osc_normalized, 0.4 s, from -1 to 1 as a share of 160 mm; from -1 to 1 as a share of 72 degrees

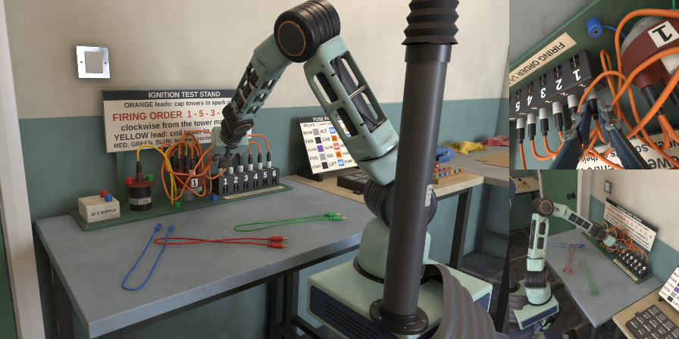R 662 19 118, 77 -28 -58, 34 94 1, 14. Base. Camera -398 655 387, 79 -57 -23, -58 -81 2

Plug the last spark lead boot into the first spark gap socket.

[0.000, 0.000, 0.000, 0.000, 0.000, 0.000, 0.59, 0.000, 0.000, 0.000]
